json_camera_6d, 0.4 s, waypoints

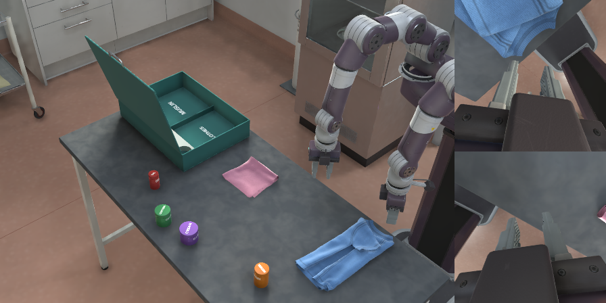R 308 71 1751, 2 74 67, -99 -5 9, 34. L 501 193 1629, 8 72 69, 26 -69 68, 34. Base. Camera 1317, 0 -75 -66
{"right": {"position": [0.308, 0.071, 1.751], "rotation": [-0.101, 0.670, -0.736, -0.995, -0.055, 0.086], "gripper": 0.034}, "left": {"position": [0.501, 0.193, 1.629], "rotation": [-0.963, -0.125, 0.237, 0.257, -0.686, 0.681], "gripper": 0.034}, "base": [0.000, 0.000, 0.000]}

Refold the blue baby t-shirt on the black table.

{"right": {"position": [0.356, 0.115, 1.709], "rotation": [0.345, 0.629, -0.697, -0.938, 0.253, -0.236], "gripper": 0.034}, "left": {"position": [0.496, 0.215, 1.610], "rotation": [-0.814, -0.374, 0.445, 0.579, -0.583, 0.570], "gripper": 0.034}, "base": [0.000, 0.000, -0.001]}
